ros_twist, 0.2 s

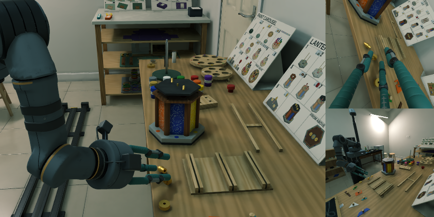R 628 -107 882, 69 54 -48, 38 29 88, 41. Base. Camera 569 -766 1360, 9 90 -43, 100 -10 0

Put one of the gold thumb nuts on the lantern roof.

twist: {linear: {x: 0.009, y: 0.009, z: 0.027}, angular: {x: -0.56, y: 0.82, z: -0.01}}
gripper: {position: 0.041}
cmd_vel: {linear: {x: 0.000, y: 0.000}, angular: {z: 0.00}}
